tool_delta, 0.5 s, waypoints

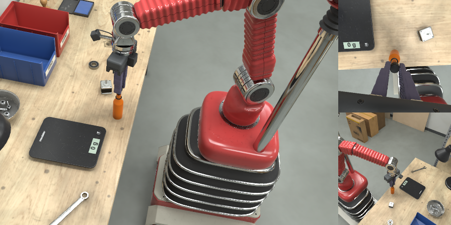R -36 883 830, -1 100 -1, 32 1 95, 21. Camera 1039, 11 76 64, 99 -15 0

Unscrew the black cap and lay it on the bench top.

R565492513500500500479
